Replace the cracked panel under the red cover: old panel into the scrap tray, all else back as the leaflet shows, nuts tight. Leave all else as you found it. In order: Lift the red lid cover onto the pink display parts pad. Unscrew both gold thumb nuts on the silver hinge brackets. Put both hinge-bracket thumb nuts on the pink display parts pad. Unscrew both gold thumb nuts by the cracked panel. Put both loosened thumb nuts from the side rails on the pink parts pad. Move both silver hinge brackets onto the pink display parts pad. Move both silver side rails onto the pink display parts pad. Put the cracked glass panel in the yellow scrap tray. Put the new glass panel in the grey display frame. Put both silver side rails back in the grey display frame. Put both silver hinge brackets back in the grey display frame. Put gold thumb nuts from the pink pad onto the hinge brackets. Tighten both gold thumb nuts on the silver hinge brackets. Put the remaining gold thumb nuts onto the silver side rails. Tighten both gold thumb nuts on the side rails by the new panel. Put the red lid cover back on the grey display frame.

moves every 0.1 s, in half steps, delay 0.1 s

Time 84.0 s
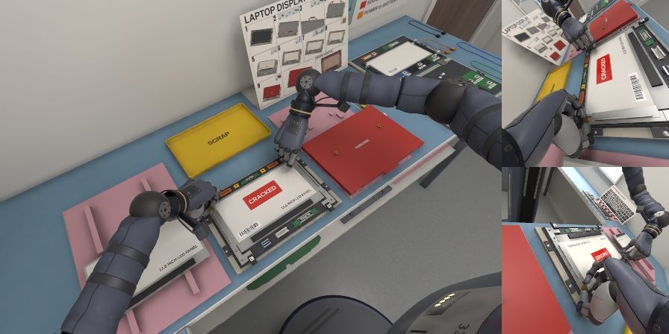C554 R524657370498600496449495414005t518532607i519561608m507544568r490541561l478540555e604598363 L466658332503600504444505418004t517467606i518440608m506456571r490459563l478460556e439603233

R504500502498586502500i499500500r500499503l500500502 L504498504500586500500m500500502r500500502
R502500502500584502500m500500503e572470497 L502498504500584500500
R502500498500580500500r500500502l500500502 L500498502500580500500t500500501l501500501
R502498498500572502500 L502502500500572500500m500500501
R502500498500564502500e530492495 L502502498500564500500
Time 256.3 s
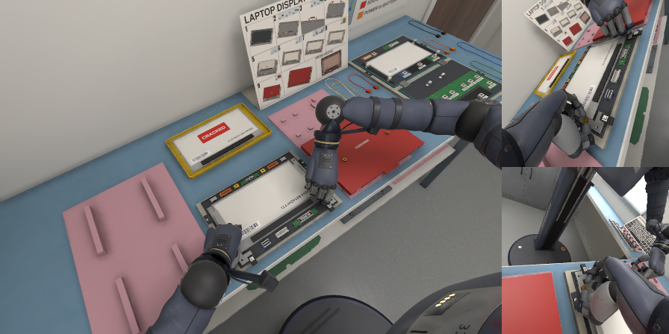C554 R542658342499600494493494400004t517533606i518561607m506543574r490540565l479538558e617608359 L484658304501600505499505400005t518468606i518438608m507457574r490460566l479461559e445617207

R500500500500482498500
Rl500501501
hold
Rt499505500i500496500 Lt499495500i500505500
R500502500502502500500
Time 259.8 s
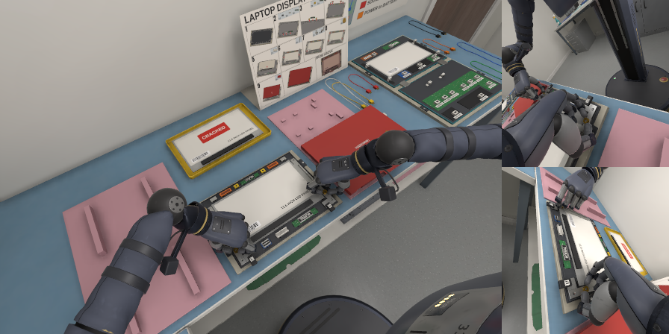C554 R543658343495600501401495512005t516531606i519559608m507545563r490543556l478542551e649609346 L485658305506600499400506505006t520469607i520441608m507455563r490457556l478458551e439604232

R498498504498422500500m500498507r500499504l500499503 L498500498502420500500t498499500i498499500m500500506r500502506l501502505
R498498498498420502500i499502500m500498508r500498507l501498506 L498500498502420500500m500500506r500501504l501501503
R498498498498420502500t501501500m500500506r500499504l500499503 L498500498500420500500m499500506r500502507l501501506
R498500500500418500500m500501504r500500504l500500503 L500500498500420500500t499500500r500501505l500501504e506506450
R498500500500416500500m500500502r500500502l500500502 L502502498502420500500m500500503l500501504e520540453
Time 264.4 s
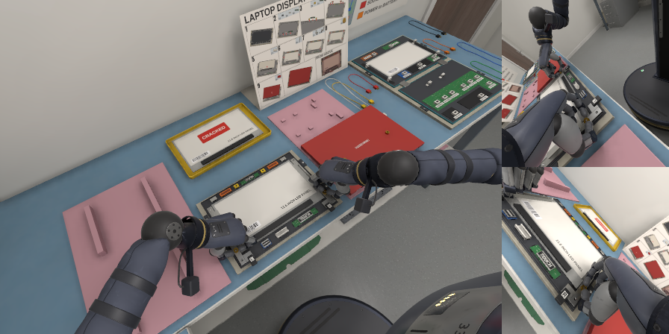C554 R544658344495600504420494559000t516535606i520556608m506545563r490543556l478542551e645625338 L485658305505600502411505454004t523466606i520439608m506455563r490459557l478459552e437603221

L500500498502418500500t497501501m500500506r500501506e508508450
L502502498502418500500i499500500m500500505l500500503e522544457
L502502498502416500500m500500503l500500502e536576466
L500502496500412500500t499500500r500500502e543586482
Rt506513493i500490494 L496502498500404500500l501500501
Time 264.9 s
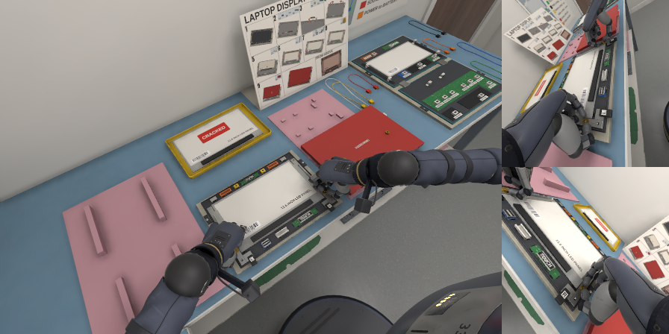C554 R544658344495600504420494559000t516535606i520556608m506545563r490543556l478542551e645625338 L485658304502600505464505407005t518467607i518438608m506457573r490460564l478460557e441611207

L496502500502422502500r500500501l501500501
L498500500502460502500
hold
hold
Lt500496500i500504500l500500501
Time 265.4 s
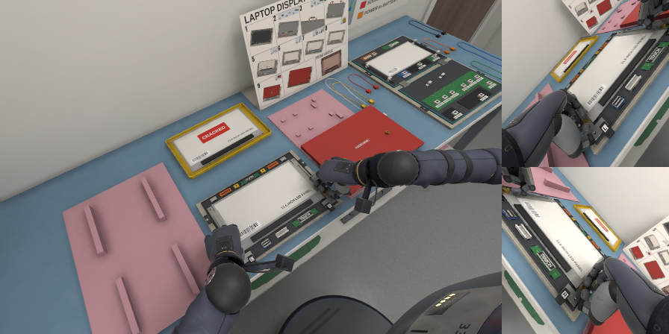C554 R543658344495600504420494559001t516535607i519556608m506545563r490543556l478542551e645625338 L484658304499600506524507403004t518467606i518438608m506457574r490460566l479461559e449623209

L500502500500504500500t500495500i501505500
L500502500500506500500t500496500i501505500
L498502500498512500500t500502500i501505500
L498504502498544500500t500501499i500502499
L500504502498580500500t501496497i501506496m500500498r500500498l500500498
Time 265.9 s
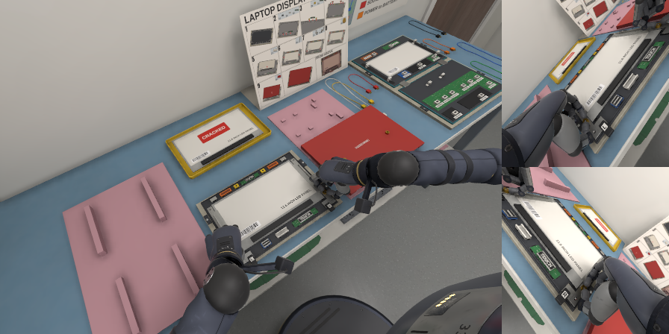C554 R543658344495600504420494559001t516535607i519556608m506545563r490543556l478542551e645625338 L484658304499600506519506402000t517465607i519443609m506457574r490460566l479461560e448622208

L500502500500590500500t501490495i501509494m500500497r500500497e456418498
L498502500502586498500t501489495i502510494m500500497l501500497e455408518
L498502502500582498500t500488494i502511493m500500497r500500497e465428532
L498502502500580498500m500500497r500500497l501499498
L500500502502580498500m500500497l501500498
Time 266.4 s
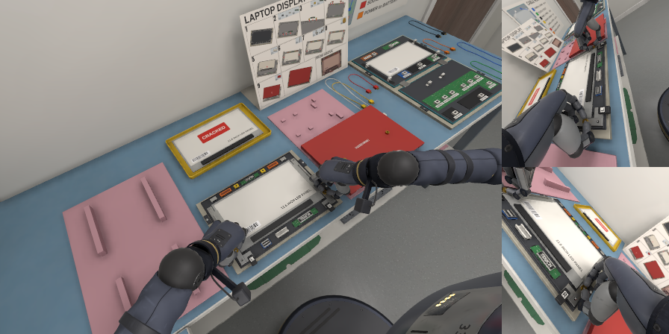C554 R544658344495600504420494559001t517535606i519556608m506545563r490543556l478542551e645625338 L485658305502600504446505416000t520465606i518443608m506457571r490460563l479461557e438603211

L500500502502588498500m500500497r500500497l500500498
L500502502500598498500
L500502502500604500500t496489494i502512493m500500497r500499497l500500498
L500502502500606500500
L502500504500604500500t495490495m500500497r500499498l500499498e523498607
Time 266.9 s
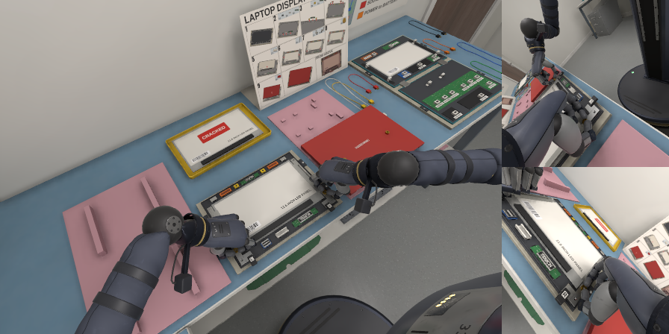C554 R544658344495600504420494559001t517535606i519556608m506545563r490543556l478542551e645625338 L485658304505600501401506486000t522464606i520444608m506457566r490460559l479460554e439605228

L502500506500602500500i496506496m500499498l500499498
L504498508500570500500t497492496i496503499r499499499
L506498508498528500500t497496499i497502500r499498499l500499499
L509498512500506500500t498500500i499501500m500500502r500499501l500500501
Li500501500m500500504r500500503l501500502
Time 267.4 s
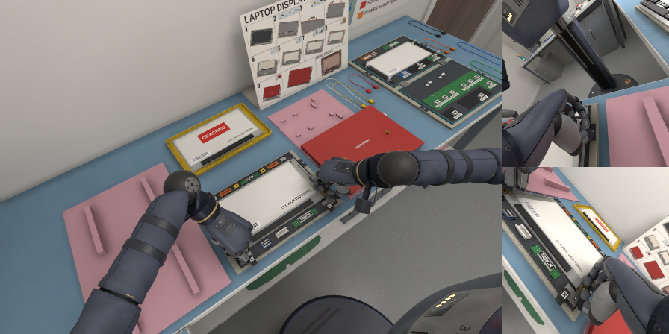C554 R543658344495600504420494559001t517535606i519556608m506545563r490543556l478542551e645625338 L485658303505600497415506552000t519460604i520449606m506456563r490459557l478459552e443604246

Rt506511494i502492496 L509500514r500500502l500500501
Rt503505498i501497499 Lt500499500m500500499r499500500
R496502496498498500500t500499500i500501500 Lt500500501i500499500m500500498r500500498l500500499
Rt499498500i499502500 Lt500502500i500498500r500500498l500500499
R498504500500502500500t499496501i499503500 L509500514500502500500t500503500i500496500m500500498l500500499
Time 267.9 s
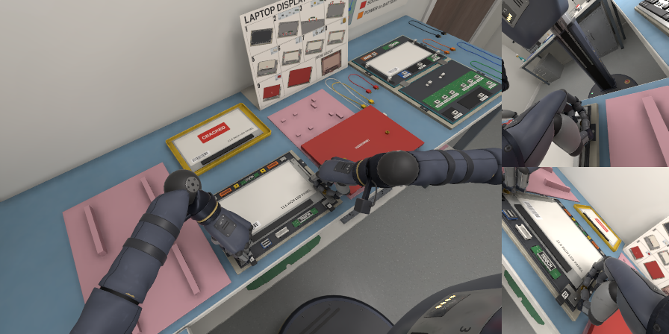C554 R543657344495600504419494559001t517535606i519556609m506545563r490543556l478542551e645624338 L485658303505600497415506553000t519460605i520449606m506456565r490458558l478459553e443604247

R500498504t500495500i499504500 L509494512t500505502i500495501
R502488504500500502500t500494501i499506499m500499504r500498504l501498502 L509486512500500500500t499509501i498489502m500501503r500500502l501501502
R506474506500498500500t501498500m500499506l501497503 L515468513500498500500t499506501i498487502m500500506r500501504l501502503
R510462510500496500500t501501500r500498507l500498505 L523452519502494500500i497486502m500501507l501502504
R527468527498490500500i500501500m500500506r500499505l500499504 L540462536500478502500t499501501i498494501m500500506r500503504l500501505
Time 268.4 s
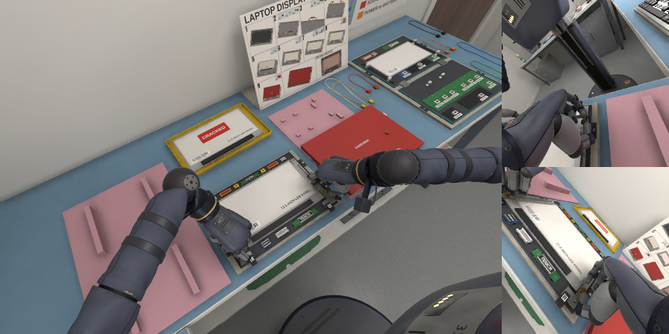C554 R543655344496600504420494559010t517528607i518563608m506544566r490541558l479540553e644624339 L485656304506600497415507553005t519468606i519440607m506457567r490459559l478460553e443604248

R544480546500484500500m500500506r500500504 L561480557498460500500i499501500m500500505r500502503e514498533
R559490561500478500500r500500502l501500502 L580492574500446500500r500501503e520504539
R567496569498474500500r500500502 L590496586500438500500l501500502e526512541
R571498573498472500500m500500501r500500502l500500502 L596496590500434500500i500501500e530512545
R572496575500472502500r500500502l500500502 L598498592502434500500r500499501e532508547
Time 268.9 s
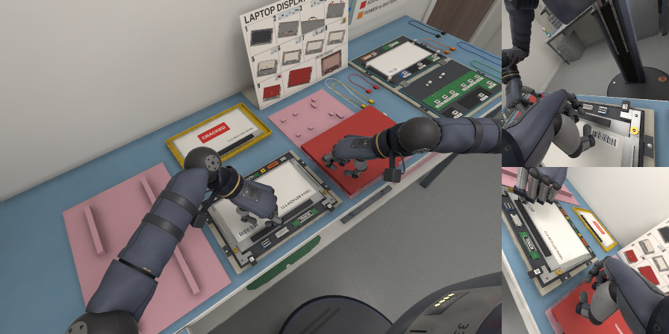C554 R556650356495600503411495545008t517530607i518564608m506544573r490540564l479539557e660603340 L503650321506600498402506517008t518470607i518436608m507457574r490461564l478461559e448603257

R574496577500474502500 L600498593504434500500r500499501e536504550
R574498575500474500500 L600498593502434500500r500499501e543498556
R574498575500474500500 L598496594502434500500
R572498575500472500500 L598498594502434500500r500500501
R569498573500472500500 L598498592504434500500
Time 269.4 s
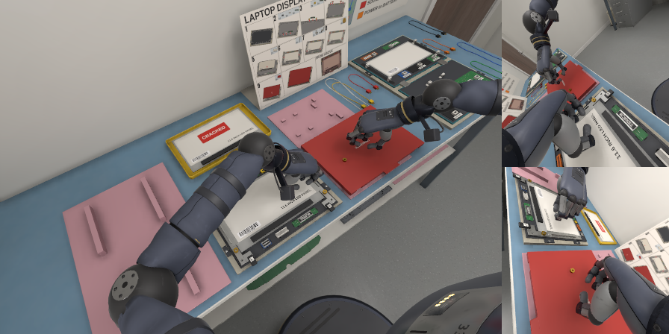C554 R576649377495600501402494521008t517530607i518564608m506544574r490540566l479539559e670582337 L530649346505600501410505456008t518469607i518436608m507457574r490460565l479461560e460603272

R567496571500472502500 L598496592504434500500
R563498565500474500500 L592498586504438500500
R557502559500476500500 L582504576502446502500
R538518540500484500500 L554518552502462502500
R519532519500492498500 L525530525504480500500
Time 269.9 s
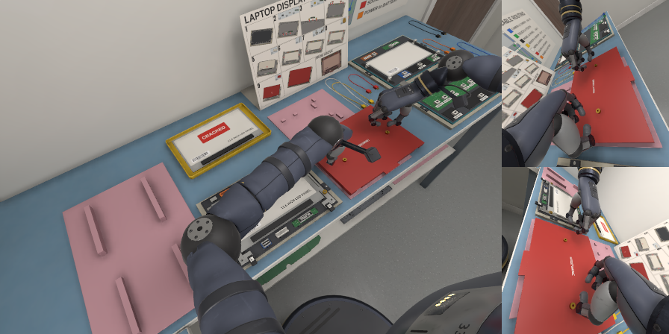C554 R594649396493600500400493497008t517530607i518564608m506544574r490540566l479539559e668587339 L555649369503600504448505415008t518469607i518436608m507457574r490460566l479461560e484602290

R504524504 L506526508502492500500
R500508498
hold
hold
L500502500
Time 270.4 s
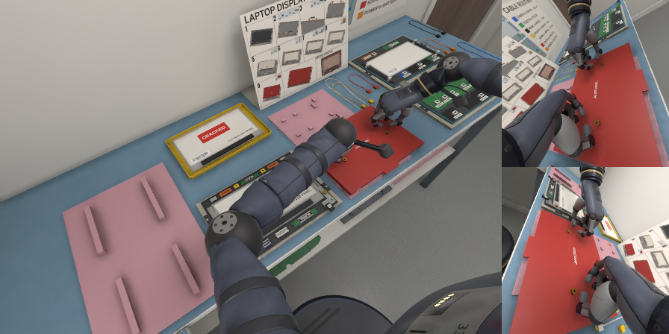C554 R597653398494600499400494493008t517530607i518564608m506544574r490540566l479539559e666591339 L559653373503600505456506410008t518469607i518436608m507457574r490460566l479461560e490604292

R498500500
hold
hold
hold
hold
hold
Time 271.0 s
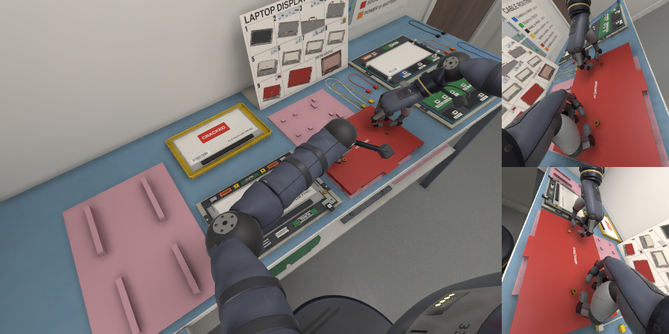C554 R597653398494600500400494493008t517530607i518564608m506544574r490540566l479539559e666591339 L559653373503600505456506410008t518469607i518436608m507457574r490460566l479461560e490604292

L498498500
hold
L500498500
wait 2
R506504492 L506504492
R511508485 L513508483e498502498
R511512485 L513514483e498502498
R508514490500500502500 L508514490e500506498
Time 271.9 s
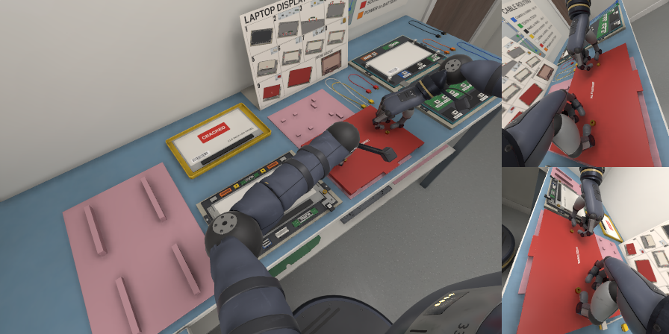C554 R598655396494600500400494493008t517530607i518564608m506544574r490540566l479539559e667590339 L561654371503600505456506410008t518469607i518436608m507457574r490460566l479461560e490604291

R504516494 L504516496
R500512498 L500514500
R500510500 L500510500
R500508500 L500506498
hold
